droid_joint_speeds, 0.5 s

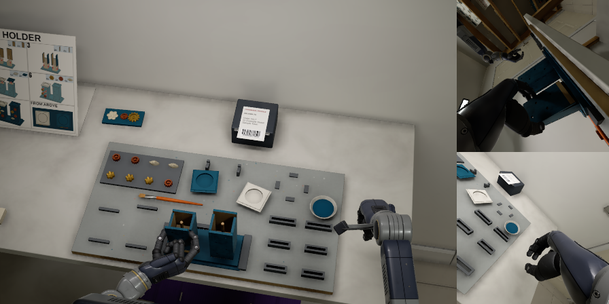R joints 73 96 -87 82 96 -57 0, 551 -398 151, 0 0 -100, 98 18 0, 13, tips 15 33 125, 24 60 125, 6 61 125, -10 40 66, -21 39 59. L joints 34 -18 -39 121 60 -39 -151, 475 49 122, 100 0 -2, 0 100 -7, 54, tips 15 -10 125, 24 -79 125, 7 -79 125, -10 -40 59, -20 -38 55. Torso joints 487. Base. Camera -309 -246 1621, 57 12 -81, 18 -98 -2

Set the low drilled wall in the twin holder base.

[0.00, 0.00, 0.00, 0.00, 0.00, 0.00, 0.00, 0.86, 0.000, 0.000, 0.000, 0.000, 0.000, 0.000, 0.000, 0.000, 0.000, 0.000, 0.000, 0.000, 0.000, 0.000, 0.000, -0.01, 0.01, 0.03, -0.06, 0.08, 0.01, -0.08, 0.60, 0.000, 0.000, 0.000, 0.000, 0.000, 0.000, 0.000, 0.000, 0.000, 0.000, 0.000, 0.000, 0.000, 0.000, 0.000, 0.000, 0.000, 0.000, 0.000]
